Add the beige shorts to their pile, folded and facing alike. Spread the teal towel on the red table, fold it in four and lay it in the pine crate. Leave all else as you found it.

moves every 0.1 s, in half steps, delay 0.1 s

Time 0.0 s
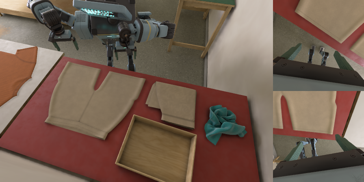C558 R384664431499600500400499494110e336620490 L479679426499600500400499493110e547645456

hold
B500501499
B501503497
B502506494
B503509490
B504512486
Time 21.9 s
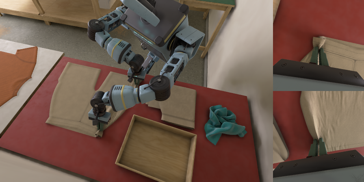C558 R496708394500600500404501527006e436632437 L443706310488590459404500527006e524643341

R480470506 L493492501
R477462507500502496490 L493486501500500500490
R477456507499500493500 L493480501
R473452507499500493500 L493480501
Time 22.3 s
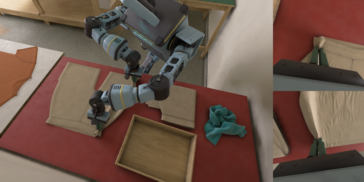C558 R491700395504600499404504527004e430629442 L442703310488591459404500527005e523642342

R468450508499500493500 L492480503
R467448509499500493500e471476535 L492480503498500499500
R465448510499500493500 L489478504
R462448511499500493500 L489478504497500501500
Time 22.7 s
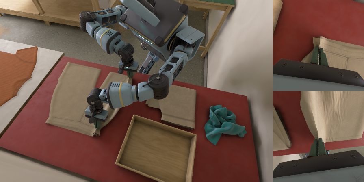C558 R484689397509600497404509527004e423624450 L440699311489590459404500527005e521640343

R459450512498500490500 L489478504
R457448512498500490500 L488478503497500501500
R456450511498500490500 L487478505
R456452511497500492500 L487480505
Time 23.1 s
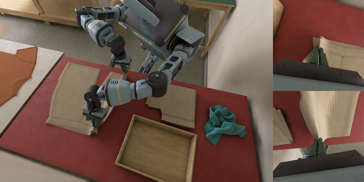C558 R475678399516599496405516527004e416623459 L437694312488590457404500527005e520638344

R457456512499500493500e477490542 L489482504497500501500
R459460512499500493500e480490539 L489484504
R463464510499500493500e482496536 L489486504
R465468510499500493500e483500534 L488486503
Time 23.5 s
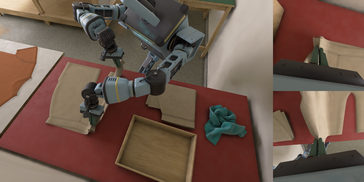C558 R466669401521598494406522526004e411621468 L435690313488589456404500527005e518636346

R468474508498502495500e488498527 L489488504498500499500
R475478506498502495500 L492490503497500501500
R485488504
L500498500
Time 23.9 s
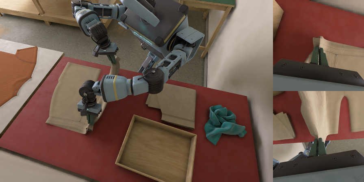C558 R461664403524597493407526527004e409621473 L433688313487589455404500527005e516636347

L500500500
hold
hold
hold
